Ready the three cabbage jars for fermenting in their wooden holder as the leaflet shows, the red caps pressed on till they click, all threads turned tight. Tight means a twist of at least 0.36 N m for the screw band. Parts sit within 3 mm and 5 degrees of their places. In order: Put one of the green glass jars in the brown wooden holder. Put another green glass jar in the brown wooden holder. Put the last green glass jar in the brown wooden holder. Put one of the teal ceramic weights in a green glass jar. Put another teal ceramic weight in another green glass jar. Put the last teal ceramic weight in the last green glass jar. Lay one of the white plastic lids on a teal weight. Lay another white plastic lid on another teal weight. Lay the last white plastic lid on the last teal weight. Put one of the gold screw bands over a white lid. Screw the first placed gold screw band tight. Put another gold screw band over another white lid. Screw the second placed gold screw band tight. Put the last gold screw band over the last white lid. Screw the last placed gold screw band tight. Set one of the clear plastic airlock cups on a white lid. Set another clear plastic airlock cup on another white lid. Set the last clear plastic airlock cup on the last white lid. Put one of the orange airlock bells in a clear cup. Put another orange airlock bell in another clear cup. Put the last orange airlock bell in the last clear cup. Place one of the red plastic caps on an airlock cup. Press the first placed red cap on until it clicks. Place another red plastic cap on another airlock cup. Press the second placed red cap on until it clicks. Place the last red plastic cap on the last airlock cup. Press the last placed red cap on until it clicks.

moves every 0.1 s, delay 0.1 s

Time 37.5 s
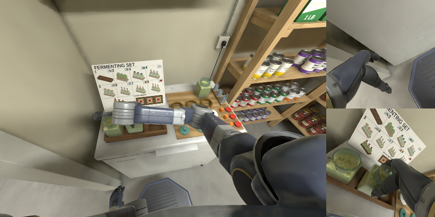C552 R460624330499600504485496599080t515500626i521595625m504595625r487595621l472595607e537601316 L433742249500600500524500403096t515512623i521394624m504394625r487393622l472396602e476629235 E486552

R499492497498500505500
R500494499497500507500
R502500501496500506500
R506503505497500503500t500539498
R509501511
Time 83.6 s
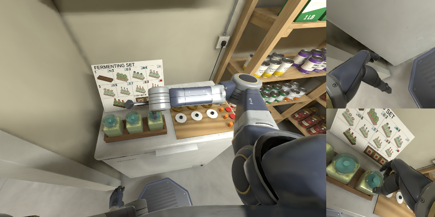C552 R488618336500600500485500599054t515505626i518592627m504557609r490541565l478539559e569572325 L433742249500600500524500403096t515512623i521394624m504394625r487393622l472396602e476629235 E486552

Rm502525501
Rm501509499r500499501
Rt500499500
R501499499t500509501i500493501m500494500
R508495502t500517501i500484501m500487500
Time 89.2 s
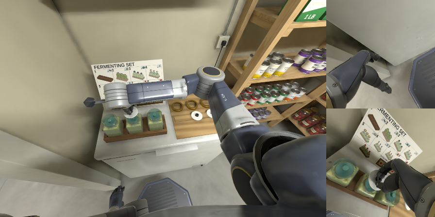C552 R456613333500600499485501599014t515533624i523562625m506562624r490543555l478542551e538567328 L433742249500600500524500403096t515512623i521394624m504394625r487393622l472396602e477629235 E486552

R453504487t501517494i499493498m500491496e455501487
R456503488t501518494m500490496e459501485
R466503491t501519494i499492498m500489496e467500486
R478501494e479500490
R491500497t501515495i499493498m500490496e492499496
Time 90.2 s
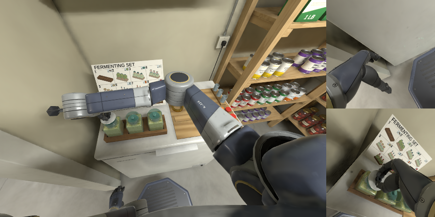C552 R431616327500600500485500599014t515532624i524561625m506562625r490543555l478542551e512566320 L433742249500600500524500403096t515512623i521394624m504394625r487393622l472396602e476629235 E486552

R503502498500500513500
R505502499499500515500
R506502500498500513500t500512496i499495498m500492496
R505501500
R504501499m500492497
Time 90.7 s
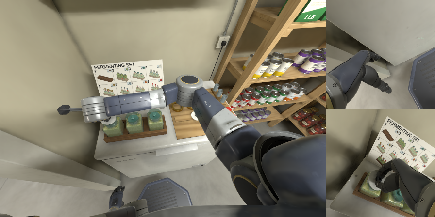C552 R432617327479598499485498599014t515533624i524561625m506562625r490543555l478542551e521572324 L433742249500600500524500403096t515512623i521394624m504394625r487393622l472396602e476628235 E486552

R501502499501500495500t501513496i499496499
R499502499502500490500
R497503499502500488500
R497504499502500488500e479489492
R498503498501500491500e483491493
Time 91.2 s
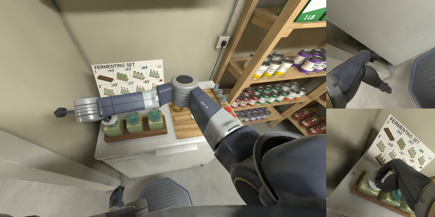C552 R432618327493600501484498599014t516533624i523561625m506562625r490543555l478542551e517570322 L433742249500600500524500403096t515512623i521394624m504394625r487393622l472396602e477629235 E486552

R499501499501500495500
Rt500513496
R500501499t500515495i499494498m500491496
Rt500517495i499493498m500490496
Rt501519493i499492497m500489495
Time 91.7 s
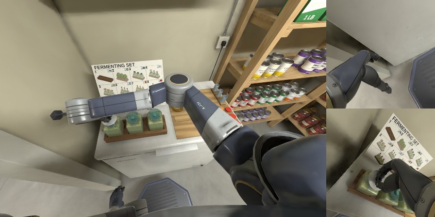C552 R432619327499600502484498599014t516533624i523561625m506562625r490543555l478542551e512568320 L433742249500600500524500403096t515512623i521394624m504394625r487393622l472396602e476629235 E486552

Rt501514495i499494498m499492496
Rt500505499i500498500m500497499
R501500499t500499500i500501500m500501500
Rt500497500i500502500m500502500
R501499499t500497500i500503500m500503500
Rt500496500i500504500m500504500
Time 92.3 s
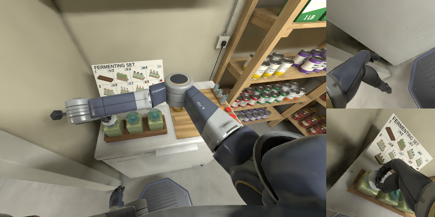C552 R432619327499600502484498599018t515531624i523563625m506564625r490543555l478542551e512568320 L433742249500600500524500403096t515512623i521394624m504394625r487393622l472396602e476629235 E486552

R501497499t500494500i500505500m500504500r500498504l500498504
R503489500500500499500m500503500l500499503
R508482501499500499500t500495500i500504500m500504500r500498507l501498506
R524484504i500504500r500499504l501500503
R541490508t500497500m500503500l500500503e539497517
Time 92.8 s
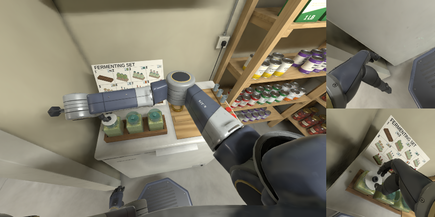C552 R434614327500600501484499599031t515524624i524570625m506570625r490541562l478540556e513566321 L433742249500600500524500403096t515512623i521394624m504394625r487393622l472396602e477629235 E486552

R550496511r500500502l500500502e547500517
R553500511499500500500r500500502e551502514
R552502510r500500502e552504510
R552502510r500500502l501500501e553503506
R552502511e555502502
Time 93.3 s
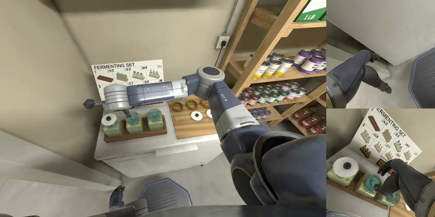C552 R461613333499600500484500599035t515522624i524572625m506572625r490541565l478540558e538566328 L433742249500600500524500403096t515512623i521394624m504394625r487393622l472396602e476628235 E486552

R551501511e554503497
R551501510l500499501e554504492
R552502510e556503487
R551505510e555504482
R551507511e554503477
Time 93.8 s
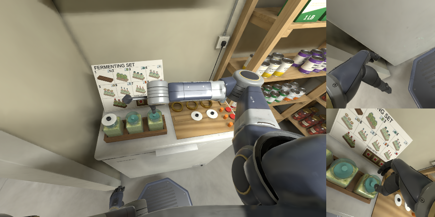C552 R490614339500600500484500599035t515522624i524572625m506572625r490541566l479539560e569568326 L433743249500600500524500403096t515512623i521394624m504394625r487393622l472396602e476629235 E486552

R550510511e552504472
R549513510e549506467
R548516510e547508462
R547520509e541508460
R546523509e535508459
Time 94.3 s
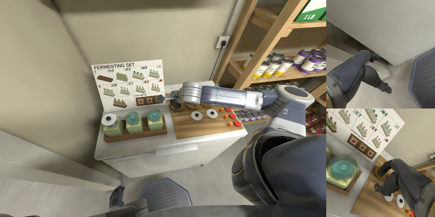C552 R517622346500600500484500599035t515522624i524572625m506572625r490541566l479539560e597571309 L433742249500600500524500403096t515512623i521394624m504394625r487393622l472396602e476629235 E486552

R544525509e530508459
R544525509e525506460
R543526509e520505463
R542526509e516503467
R540524508e512501472
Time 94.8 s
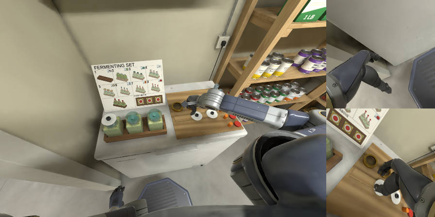C552 R542636351500600500484500599035t515522624i524572625m506572625r490541566l479539560e613575287 L433742249500600500524500403096t515512623i521394624m504394625r487393622l472396602e476629235 E486552

R531518505
R520511503
R508505501
R502501500
hold
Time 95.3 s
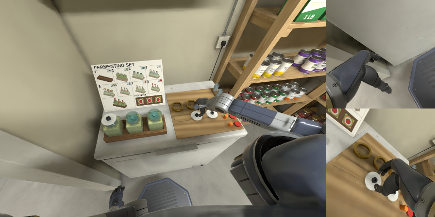C552 R554644354500600500484500599035t515522624i523572625m506572625r490541566l479539560e616576277 L433742249500600500524500403096t515512623i521394624m504394625r487393622l472396602e476629235 E486552

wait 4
R498498499
hold
hold
hold
R499507498
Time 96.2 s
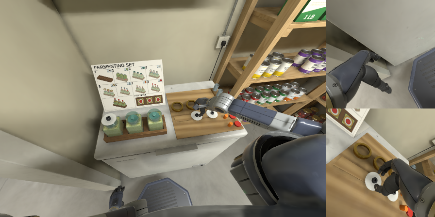C552 R554643354500600500484500599035t515522624i523572625m506572625r490541566l479539560e616576277 L433742249500600500524500403096t515512623i521394624m504394625r487393622l472396602e476629235 E486552

R499514498
R500516499
R500514499
R499508499
hold
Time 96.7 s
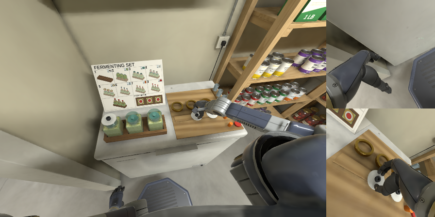C552 R554650354500600500484500599035t515522624i523572625m506572625r490541566l479539560e615580277 L433742249500600500524500403096t515512623i521394624m504394625r487393622l472396602e476629235 E486552

hold
Rt500505500i500498500m500497500r500500499l500500499
Rt501513498i500494499m500494498r500500497l501500497
Rt502520495i499490498m500490497
Rt502518495i499491498m500491497r500500497l501501497
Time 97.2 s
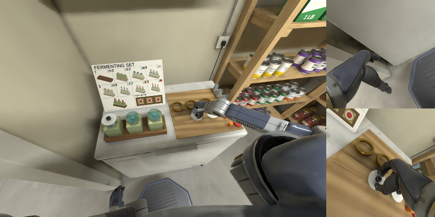C552 R553650354500600500484500599023t516530623i523568624m506567624r490541564l479539558e615581277 L433742249500600500524500403096t515512623i521394624m504394625r487393622l472396602e476629235 E486552

R499498499t501512497i499493499m500493499r500500497l501501497
R497491498e501493503
R492482497t500505499i500496499m499496499r500500497l500500498e501489506
R480474494t500507498i500495499m499494498l500500498e498492511
R467471491r500501497l500500498e494496519
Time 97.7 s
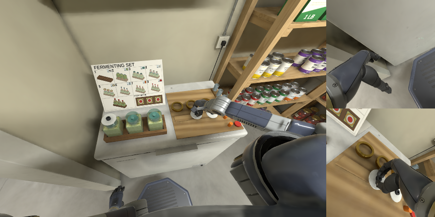C552 R551646353500600500484500599015t516534622i523564624m506564624r490540560l479540554e615578278 L433742249500600500524500403096t515512623i521394624m504394625r487393622l472396602e476629235 E486552

R460470490m500494499l500501498e489497527
R458470489t500510497i499495499r500501498e486496532
R458470489t500513496i499494499m500493498e483494535
R458470489t501515495i499493498m500492496r499501499l500501499e478493538
R458470489e474491539
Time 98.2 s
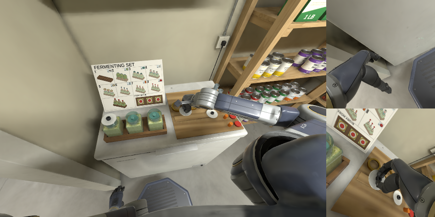C552 R530629348500600500484500599014t516535622i523563625m506564625r490541557l479541552e609576292 L433742249500600500524500403096t515512623i521394624m504394625r487393622l472396602e476629235 E486552

R458471489t501515495i499491498m500490497r500501499e470490539
R457472488t501516495i499492498m500490497r500501499e463489539
R456475488e460489537
R454482488e453490535
R451489488e449493532
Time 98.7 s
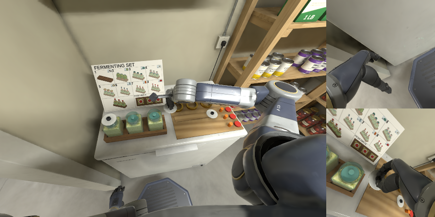C552 R506615342500600500484500599013t516534623i523562625m507563625r490543556l478542551e591571314 L433742249500600500524500403096t515512623i521394624m504394625r487393622l472396602e476629235 E486552

R450496488t501510497i499496499m499493497e446497527
R450500487e446499521
R450503486e444503515
R451504487e445502510
R452504487e448500506
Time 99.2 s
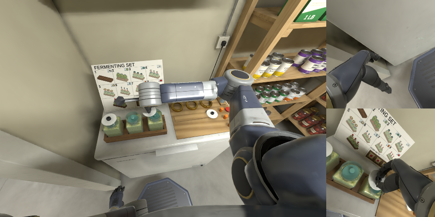C552 R479614336500600500484500599014t516534623i523563625m506563625r490543556l478542551e562569327 L433742249500600500524500403096t515512623i521394624m504394625r487393622l472396602e476629235 E486552

R455503488e452500502
R466502491t501512496i500495498e464501499
R478501494t501511496e476500498
R490500496
Ri499496499
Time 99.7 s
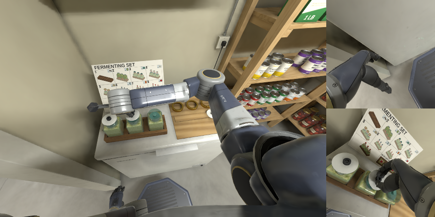C552 R460616331501600500484500599014t516534623i524562625m506563625r490543556l478542551e540569328 L433742249500600500524500403096t515512623i521394624m504394625r487393622l472396602e476629235 E486552

R501499499500500501500
hold
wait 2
R501500499
R502500499
hold
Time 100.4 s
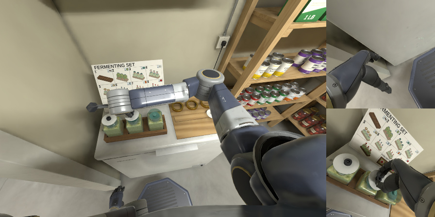C552 R460616331500600500484500599014t516534623i523563625m506563625r490543556l478542551e539569328 L433742249500600500524500403096t515512623i521394624m504394625r487393622l472396602e476629235 E486552

hold
hold
R501501499500501507500
R502502499500501514500
R504502499500500515500
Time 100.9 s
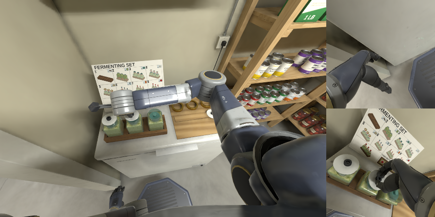C552 R460616331493600500485499599014t516534623i523563625m506563625r490543556l478542551e541570328 L433742249500600500524500403096t515512623i521394624m504394625r487393622l472396602e477629235 E486552

R504501499499500512500
R504501499499500507500
R504501500500500502500
R501502499501500495500
R498503499502500490500t499511497e482488503
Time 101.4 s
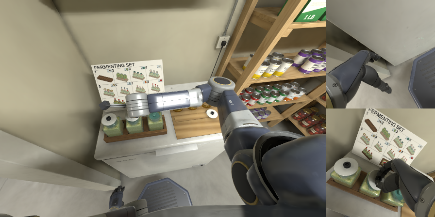C552 R461617331479598499485497599014t517534623i523563625m506563624r490543556l478542551e551576327 L433742249500600500524500403096t515512623i521394624m504394625r487393622l472396602e476629235 E486552

R497504499502500488500t499513496i499494498m500493497
R498503499502500488500t499512496
R498503499501500490500t499515495
R499503499501500494500t500517494i499494498m500492497
R500502499t500518493
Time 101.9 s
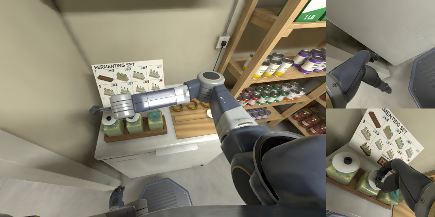C552 R460619331499600502485497599013t516533623i523562624m506562624r490543556l478542551e540571328 L433742249500600500524500403096t515512623i521394624m504394625r487393622l472396602e476629235 E486552

hold
hold
R500497499
R500493499499500501500
R500493500499500507500t499514495i499495499m500492497
R501496499498500513500t499510497i499496499m500493497e521509500
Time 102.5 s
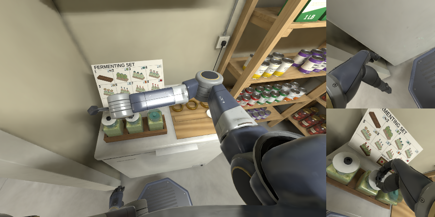C552 R460617331499600502485498599013t516535623i523562624m506563625r490543556l478542551e539570328 L433742249500600500524500403096t515512623i521394624m504394625r487393622l472396602e476629235 E486552

R503499499497500515500t500510497e526511499
R504501499498500513500
R505501500499500507500m499493497
R504501500
R501501499501500495500
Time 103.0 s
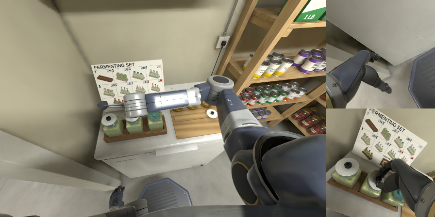C552 R460617331479598499485498599014t515534623i523562625m507563624r490543556l478542551e550575328 L433742249500600500524500403096t515512623i521394624m504394625r487393622l472396602e476629235 E486552

R498502498502500490500
R497503499502500488500
R497504499502500488500
R497503499502500491500
R498503499501500494500t500513496
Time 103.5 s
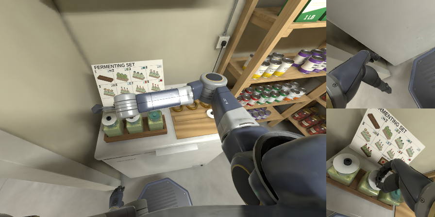C552 R460618331495600502485498599014t516533623i523562625m506563624r490543556l478542551e542572328 L433742249500600500524500403096t515512623i521394624m504394625r487393622l472396602e476629235 E486552

Rt501515495i500496499m500493497
Rt501517494i500495499m500492497
Rt502518494i499494499m500491497
Rt501519493
R500502499
R501498498e501494501
R502494498499500501500e503494501
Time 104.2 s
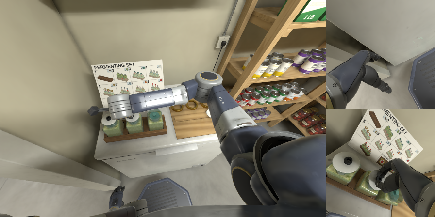C552 R460618332500600503485497599013t516534623i523561625m506562624r490543556l478542551e538571328 L433742249500600500524500403096t515512623i521394624m504394625r487393622l472396602e476629235 E486552

R502493499499500507500t501515495i500495498
R503496498498500513500t501511497i500496499m499492497
R504499499498500514500
R504501500498500512500t500512496
R504501500499500508500
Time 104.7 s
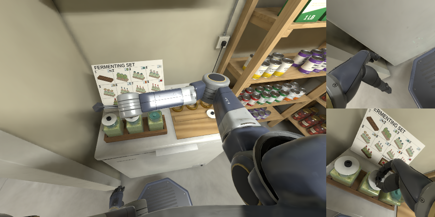C552 R460617331485599500485497599014t516534623i524562625m506563625r490543556l478542551e546574328 L433742249500600500524500403096t515512623i521394624m504394625r487393622l472396602e476629235 E486552

R504501499500500502500
R501501499500500495500
R498502499501500490500
R497504498502500488500e476487502
R497504498502500488500
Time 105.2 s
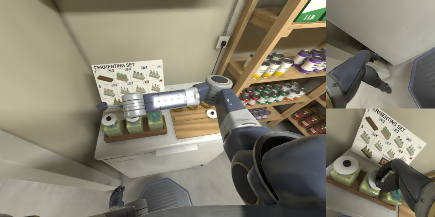C552 R461618331486599500485498599014t516534623i524563625m506563625r490543556l478542551e547575328 L433742249500600500524500403096t515512623i521394624m504394625r487393622l472396602e476629235 E486552

R498503499502500491500
R499502499501500495500
R499501499501500497500t500513495i499495498
R500501499500500499500t500515495i499494498m500491496
Rt501517494i499493498m500490496
